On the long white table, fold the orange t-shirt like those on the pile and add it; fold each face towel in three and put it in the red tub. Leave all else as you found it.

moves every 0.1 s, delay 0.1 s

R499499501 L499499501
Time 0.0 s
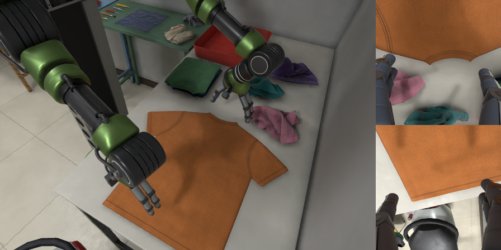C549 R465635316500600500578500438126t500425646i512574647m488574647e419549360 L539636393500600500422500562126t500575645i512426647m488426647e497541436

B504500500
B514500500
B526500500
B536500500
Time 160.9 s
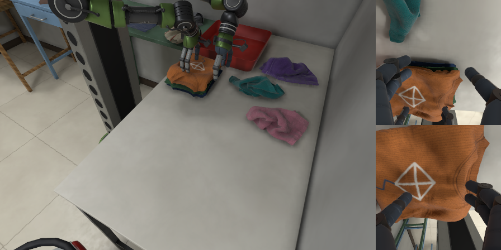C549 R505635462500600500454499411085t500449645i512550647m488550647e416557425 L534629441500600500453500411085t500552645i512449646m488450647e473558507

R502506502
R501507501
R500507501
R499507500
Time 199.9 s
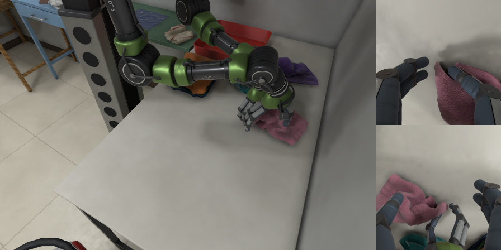C549 R565633372500600500400500493112t500434646i512564647m488564646e465591395 L560654399484598485584521550029t500523645i512478647m488477647e504581469

L503500499t500495500i500506500m500505500
L503500499t500495500i500506500m500505500
Lt500495500i500506500m500505500
Lt500495500i500506500m500505500
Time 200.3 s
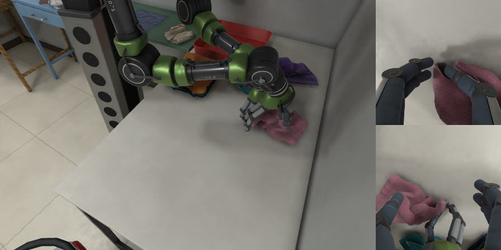C549 R565633372500600500400500493112t500434646i512564647m488564646e465591395 L561654399484598485584521550017t500518645i512485647m488483647e505580468

Lt500495500i500506500m500505500
Lt500495500i500506500m500505500
Lt500495500i500506500m500505500
Lt500495500i500506499m500506500
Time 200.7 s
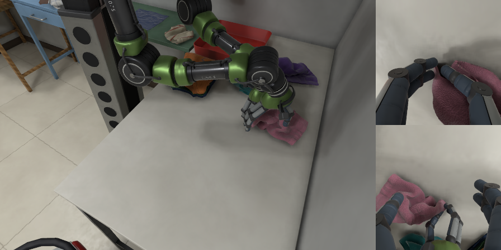C549 R565633372500600500400500493112t500434646i512564647m488564646e465591395 L561654398484598485584521550005t500512645i512491647m488488647e506580467

Lt500495500i500506499m500506500
Lt500495500i500506500m500506500
Lt500495500m500506500
Lt500494500i500503500m500507499
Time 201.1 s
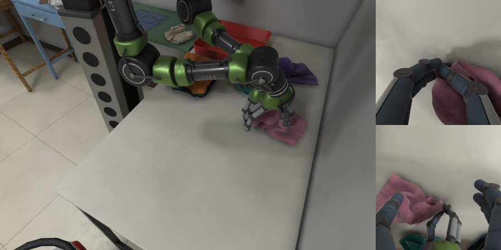C549 R565633372500600500400500493112t500434646i512564647m488564646e465591395 L561654398484598485584521550000t500508646i512497647m488492648e506580467

Lt500496498m500505498
Lt500491496i500507497m500509496
Lt500487493i500510495m500513494
Lt500485493i500510495m500513494
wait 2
R500499501500499500500t500508500i500493500m500491500 L499495501500500499500t500487494
R500499501500497500500t500511500i500489500m500488500 L498492502501500497500
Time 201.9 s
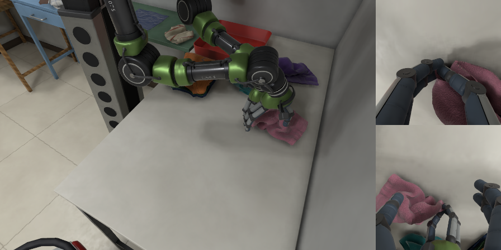C549 R565633372500600500400500493112t500434646i512564647m488564646e465591395 L561654399484598485584521550000t500506646i512500647m488493648e506580468

R501498501500495500500t500511500i500489500m500488500 L497487503501499496500
R501497501500494500500t500511500i500489500m500488500 L495484504502498495500
R502497501500493500500t500511500i500489500m500488500 L495481505503498494500
R503497501500492500500t500511500i500489500m500488500 L493480507504498493500
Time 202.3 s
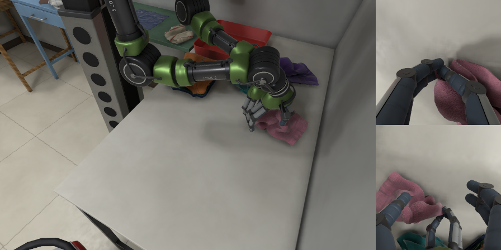C549 R566632372500600500401500488085t500448646i512551647m488549646e466591394 L560650399489598486584517551000t500506646i512500647m488493648e504581469

R504496501500490500500t500511500i500489500m500488500 L492481509504499494500
R504495501500490500500t500511500i500489500m500489500 L491481512505498495500
R505495501500489500500t500510500i500495500m500495500 L491481515505499497500
R505495501500489500500t500505500i500495500m500496500 L491482519505498497500
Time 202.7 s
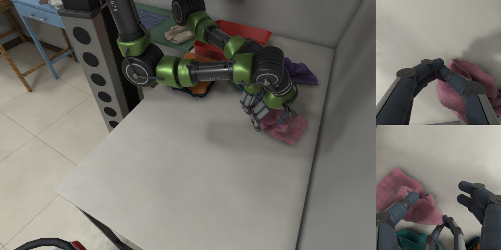C549 R567631372500600500403500477059t500461646i512538647m488536647e468591393 L558644402496600491584508553000t500506646i512500647m488494648e501583471

R506494501500489500500t500502499i500498499 L490484523505499498500
R506494502500489500500t500506498i500493499m500494499 L490485526505498497500
R506494502500489500500t500503500i500499500m500499500 L489488528505499498500
R506494502500489500500t500507499i500496499m500496499 L489489529504498498500
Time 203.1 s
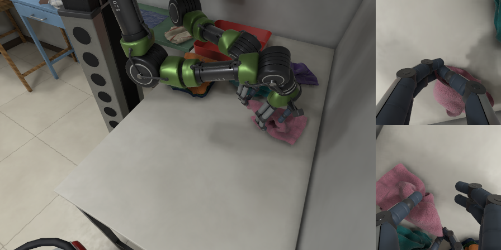C549 R569630372500600500406500465049t500467645i512533646m488532646e471590392 L555639409499600497584503555000t500506646i512500647m488494648e497585475

R507494502500489500500t500498501i500500501m500501501 L489492528
R508494502500489500500 L489494528501498500500
R508495502500489500500i500501501 L489496527501497500500
R509495502500489500500m500501500 L489496527500497500500
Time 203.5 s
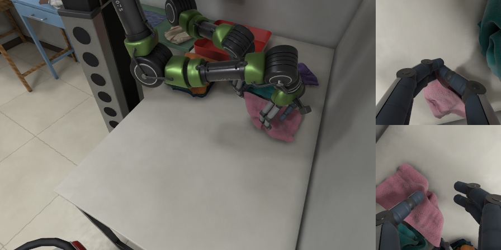C549 R572628373500600500411500454049t500467646i512533647m488532647e475589391 L552636418500600499583501556000t500506646i512500647m488494648e493588481

R509496503500489500500 L488497527500496500500
R510497504500489500500 L488498527500496500500
R510497504500489500500 L488498526500496500500
R510497505500490500500 L488498525500496500500
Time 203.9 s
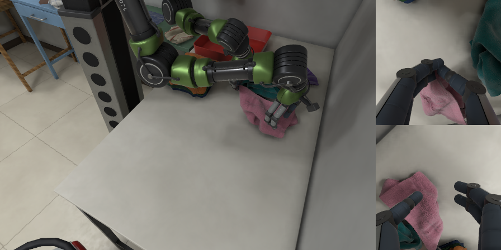C549 R575627373500600500418500443050t500466646i512533647m488533647e479588390 L548636427500600499580500560000t500506646i512500647m488494648e489590489

R509497504500491500500 L489499522500496500500
R509497504500492500500 L490499519
R507498504500494500500 L492499515501497500500
R506498503500495499500 L494499513
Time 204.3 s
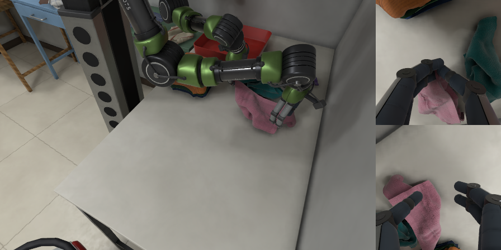C549 R578627374499600500424500435050t500466646i512533647m488533647e483587389 L545635434500600499578500563000t500506646i512500647m488494648e486591495

L496499508
L498500505500499500500
hold
L499500501
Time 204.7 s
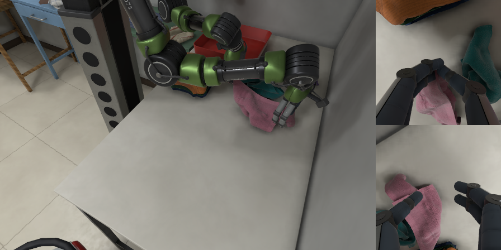C549 R580626375500600500426500432050t500466646i512533647m488533647e485586388 L544635436500600500576500564000t500506646i512500647m488494648e484591497

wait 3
R496497497500502500500 L501493499500502500500
R493495492501504500500 L502487497500504500500
R489492487501507500500 L504479495500507500500
R486490483502510499500 L505474493500509500500
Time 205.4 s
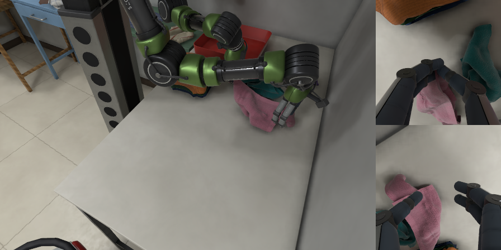C549 R579626374500600500425500434050t500466646i512533647m488533647e485586388 L544634436500600500577500563000t500506646i512500647m488494648e485591497

R482488479503512499500 L507468491500511500500
R479487477504514498500 L508464489500513500500
R476487476505515498500 L508461488500515500500
R474489476506517498500 L507460486500517500500
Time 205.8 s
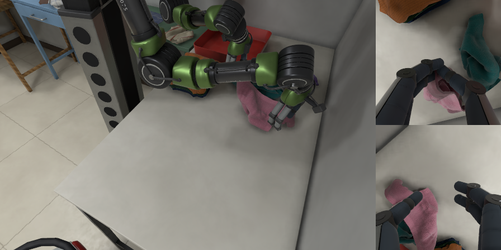C549 R574623368502600503418503443050t500466646i512533647m488533647e480587387 L546625433500600500584500554000t500506646i512500647m488494648e487591494

R472491476507517498500 L506460485500517500500
R470493478508517498500 L506461483500518499500
R469494480509516498500 L505463481500518499500
R468494482510516498500 L504465480500518500500
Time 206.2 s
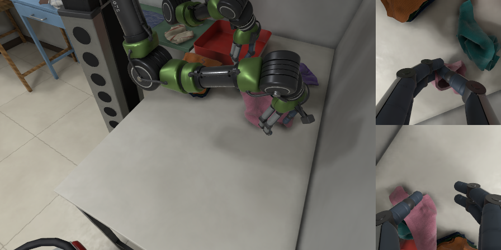C549 R566620360505599511409509460050t500466646i512533647m488533647e473589387 L549612428500600500593500537000t500506646i512500647m488494648e490590488

R467495485510516498500 L502466480500517500500
R466496486511516498500 L501465480500517500500
R465497489511515498500 L500465481500517500500
R465498490512515499500 L500465482500518500500
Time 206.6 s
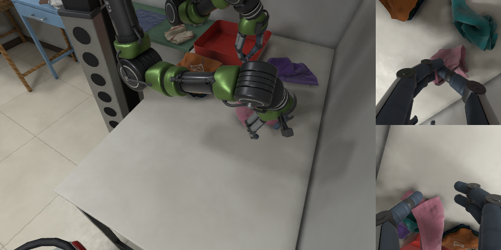C549 R555618354511597521403515479050t500466646i512533647m488533647e466591389 L550601421500600500598500518000t500506646i512500647m488494648e494588481

R466498492512515499500 L499464483499518499500
R466500493513514500500 L499463484499518499500
R466501495513514499500 L498463484498517498500
R466502496513513500500 L498463485498517497500
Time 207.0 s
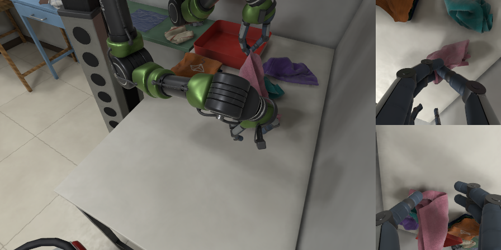C549 R545618351517593532402518498050t500466646i512533647m488533647e459592392 L550589415501600500600499498000t500506646i512500647m488494648e497585475

R467503498513512500500 L497465486498516496500
R469503499512511500500 L497467487498515496500
R472504501511510500500 L497470489499513496500
R475504502510508500500 L497474491499511497500
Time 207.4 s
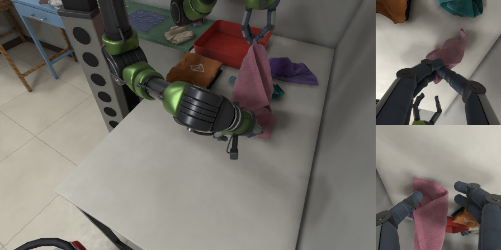C549 R534618350522588543403517515050t500466646i512533647m488533647e455592397 L550578410504600498598496480000t500506646i512500647m488494648e500582469

R480503503509506500500 L497478493499509497500
R484503503507505501500 L497483495499508498500
R490501502 L498489497
R494501502
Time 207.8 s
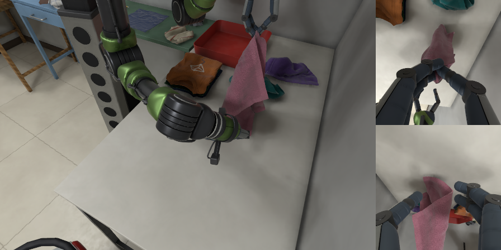C549 R527620350526583550404516524050t500466646i512533647m488533647e452592400 L549570406507600496595492469000t500506646i512500647m488494648e501580465

hold
R499499501500500500500
R499499501
hold
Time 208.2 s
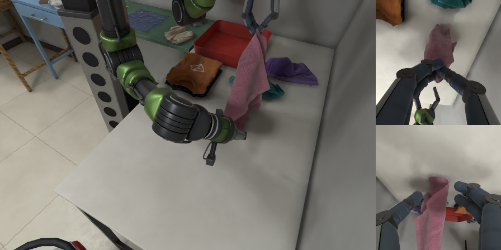C549 R526620350526582551405514526050t500466646i512533647m488533647e452592401 L549569406507600496594492466000t500506646i512500647m488494648e501580464

hold
hold
hold
hold
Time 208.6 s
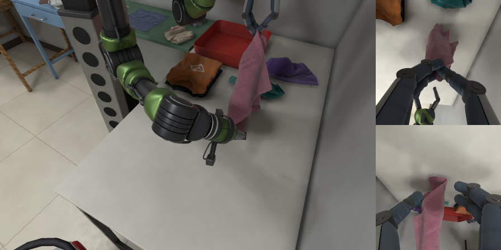C549 R526620350526582551405514526050t500466646i512533647m488533647e452592401 L549569406507600496594492467000t500506646i512500647m488494648e501580464

hold
hold
hold
hold
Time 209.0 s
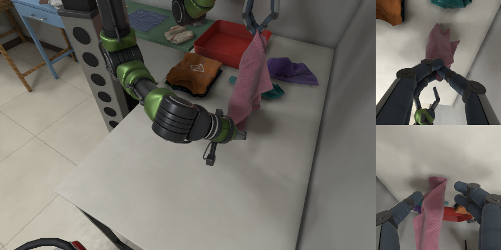C549 R526620350526582551405514526050t500466646i512533647m488533647e452592401 L549569406507600496594492467000t500506646i512500647m488494648e501580464

hold
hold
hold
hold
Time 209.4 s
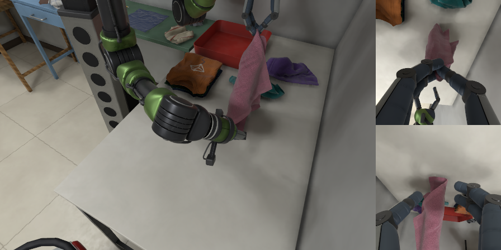C549 R526620350526582551405514526050t500466646i512533647m488533647e452592401 L549569406507600496594492467000t500506646i512500647m488494648e501580464

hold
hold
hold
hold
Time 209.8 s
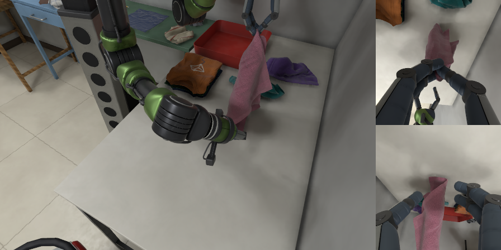C549 R526620350526582551405514526050t500466646i512533647m488533647e452592401 L549569406507600496594492467000t500506646i512500647m488494648e501580464

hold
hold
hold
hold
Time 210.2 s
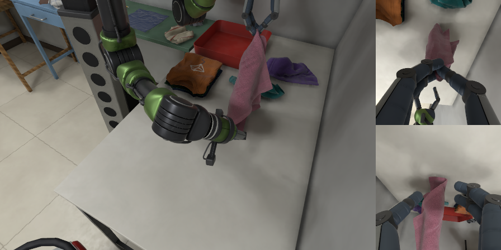C549 R526620350526582551405514526050t500466646i512533647m488533647e452592401 L549569406507600496594492467000t500506646i512500647m488494648e501580464

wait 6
R500499501t500501500i500498500m500499500
R505498502498498499500t500505500i500494500m500495500
R511498502496496498500
R518497503494493498500t500505500m500495500
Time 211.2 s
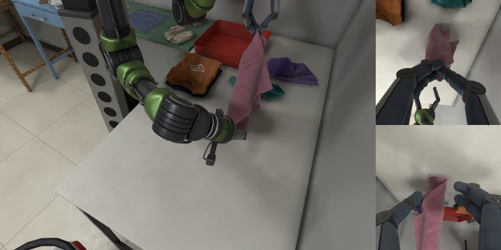C549 R526620350526582550404515526048t500467646i512532647m488532647e452592401 L549569406507600496594492467000t500506646i512500647m488494648e501580464

R523496503493491497500t500505499i500496499m500496499
R528495505491489497500t500501500i500499500m500499500
R532494507490487496500m500499500
R536493509488485496500t500499500
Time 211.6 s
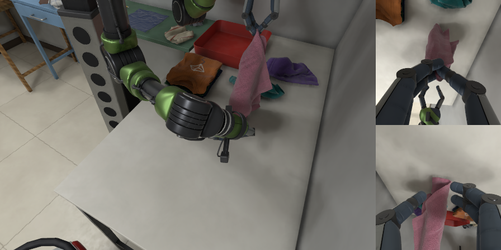C549 R533619351524585547403519516037t500473645i512526647m488527646e454592397 L549569406507600496594492467000t500506646i512500647m488494648e501580464

R539493511487484496500
R539493514487483497500
R538492517487482497500
R537492519487481497500
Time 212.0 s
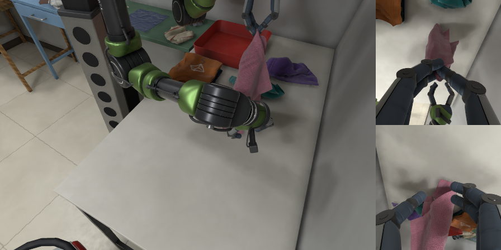C549 R545618354520590538403523496038t500472645i512527647m488527647e459592392 L549569406507600496594492467000t500506646i512500647m488494648e501580464

R536492521488480498500
R536492523489480499500
R535492525490480501500
R534492527491479502500
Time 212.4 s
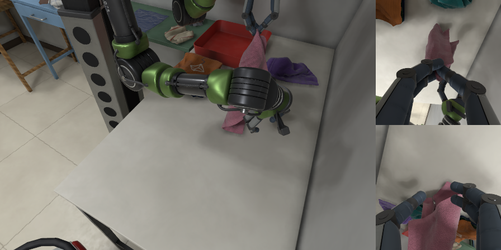C549 R557615360514595529407523471038t500472645i512527647m488527647e466591388 L549569406507600496594492467000t500506646i512500647m488494648e501580464

R534492529491479503500
R531493531493479504500
R529494532493479505500
R525495533495479505500
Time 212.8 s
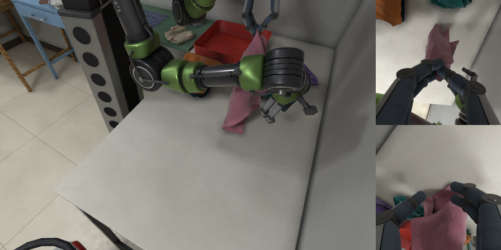C549 R568614368505598522416516448038t500472645i512527647m488527647e477588385 L549569406507600496594492467000t500506646i512500647m488494648e501580464

R522497535496478505500
R518498536497479506500
R516499536498479506500
R513500535499481506500
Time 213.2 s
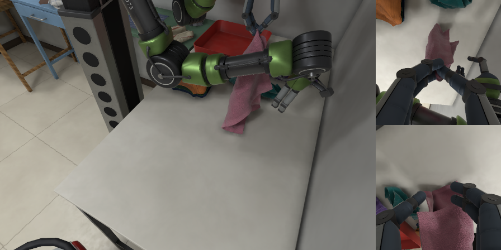C549 R576613379494598516430508429038t500472645i512527647m488527647e489584385 L549569406507600496594492467000t500506646i512500647m488494648e501580464

R511501533500482506500
R509501530501484506500
R506501527501486506500
R504501522501489505500
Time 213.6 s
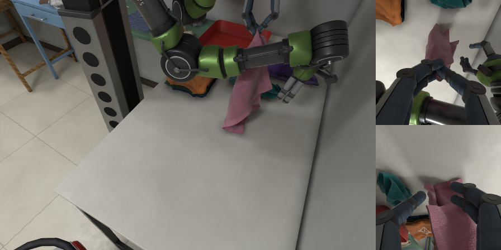C549 R580613390484598513446502416038t500472645i512527647m488527647e498580387 L549569406507600496594492467000t500506646i512500647m488494648e501580464

R502501518501492504500
R501500512501495502500
hold
hold
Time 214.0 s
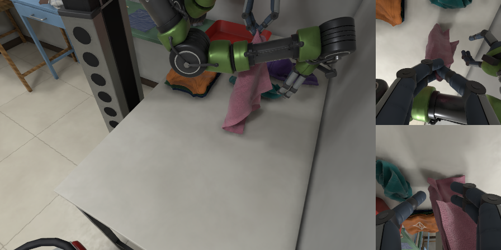C549 R581614396477597512456501410038t500472645i512527647m488527647e502578389 L549569406507600496594492467000t500506646i512500647m488494648e501580464

hold
R496500503500499500500
R493501505
R488502507500498500500
R485503508501498500500
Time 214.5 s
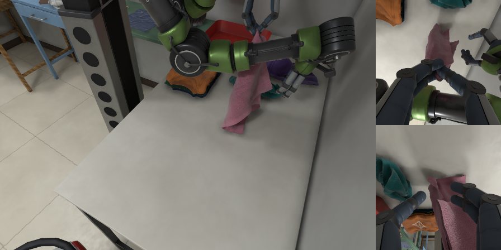C549 R580614397477597512457501410038t500472645i512527647m488527647e502578389 L549569406507600496594492467000t500506646i512500647m488494648e501580464

R482503509501497500500
R481503510501497500500
R481503510500497500500
R482503510500497500500 L499499501
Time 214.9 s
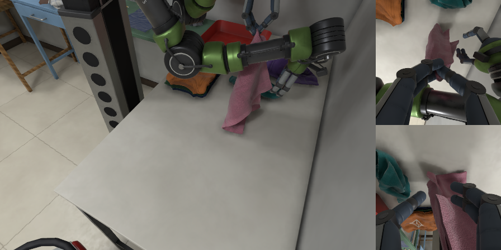C549 R575615399477597512460502409038t500472645i512527647m488527647e498581390 L549569406507600496594492467000t500506646i512500647m488494648e501580464

R484503509500497500500
R487502507
hold
hold
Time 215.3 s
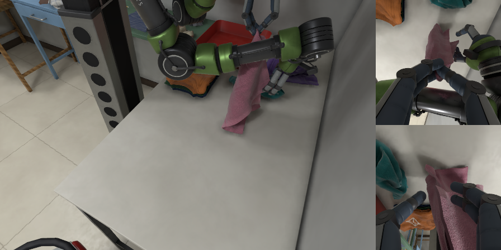C549 R570616402477597512463502407038t500472645i512527647m488527647e493583392 L549569406507600496594492467000t500506646i512500647m488494648e501580464

R498500502
hold
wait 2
Rt500504500i500495500m500496500
Rt500505500i500494500m500495500
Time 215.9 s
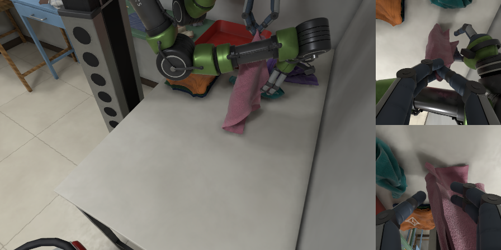C549 R569617402477597512463502407038t500472645i512527647m488527647e492583392 L549569406507600496594492467000t500506646i512500647m488494648e501580464

Rm500495500
Rt500505500i500494499m500495500
Rt500505500i500494499m500495500
Ri500494500m500495500
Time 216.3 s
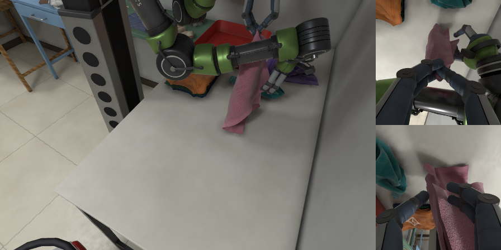C549 R569617402477597512463502407026t500478645i512520647m488521647e492583392 L549569406507600496594492467000t500506646i512500647m488494648e501580464

Rt500505500i500495500m500495500
Rt500505500i500496500m500495500
Ri500495500m500495500
Rt500505500i500495500m500495500
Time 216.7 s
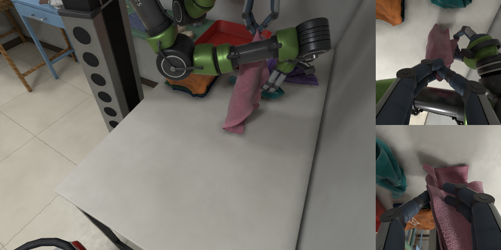C549 R569617402477597512463502407015t500483645i512515646m488516647e492583392 L549569406507600496594492467000t500506646i512500647m488494648e501580464

Rt500505500i500495500m500495500
Ri500495500m500495500
Rt500505500i500495500m500495500
Rt500505500i500495500m500495500
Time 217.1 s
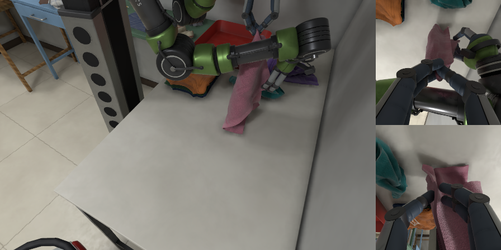C549 R569617402477597512463502407004t500488645i512509647m488510647e492583392 L549569406507600496594492467000t500506646i512500647m488494648e501580464

Ri500495500m500495500
Rt500505500i500494500m500494500
Rt500506499i500493499m500494499
Rt500502499i500493499m500493499
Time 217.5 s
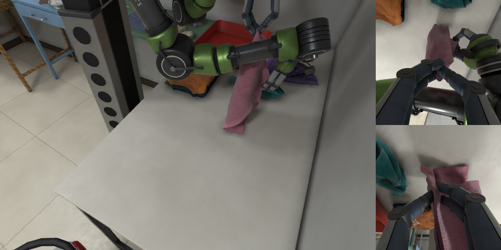C549 R569617402477597512463502407000t500490647i512507648m488507648e492583392 L549569406507600496594492467000t500506646i512500647m488494648e501580464

Rt500508497i500493497m500494498
Rt500512495i500490495m500491496
Rt500516493i500488494m500489495
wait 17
R501498498500501499500
R502497495499503499500 L500499501500500499500
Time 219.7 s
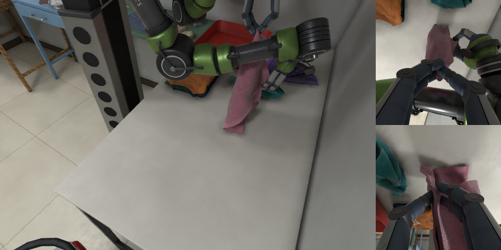C549 R569617402477597512463502407000t500490647i512506648m488505648e492583392 L549569406507600496594492467000t500506646i512500647m488494648e501580464

R503496492498505498500
R504495491497507498500 L501498500499501499500
R504494489497509497500 L501498500499501499500
R505493487496510497500 L501498500
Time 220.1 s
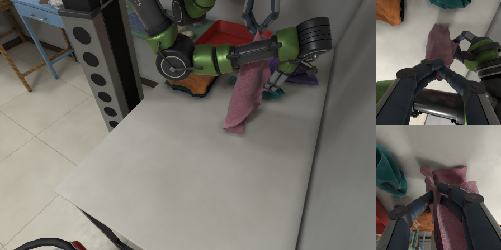C549 R570616400479597511459501409000t500490647i512506648m488505648e492584392 L550569406508600496594491466000t500506646i512500647m488494648e501580464

R505493484496511497500 L502498499500501498500
R505491483495512497500 L502498499
R504490480495514496500 L503498498499501498500
R504489478495515496500 L504498498499501498500
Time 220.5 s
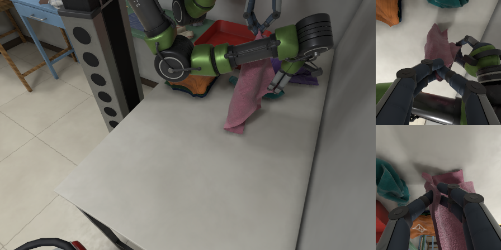C549 R572614395483598509448499414000t500490647i512506648m488505648e491584391 L550569405509599495593490465000t500506646i512500647m488494648e501579464

R503488477495516495500 L505498498499501498500
R502486476495517495500 L505499497499501498500
R500485475495518495500 L506499497499501498500
R499484475495519495500 L506499497499502498500
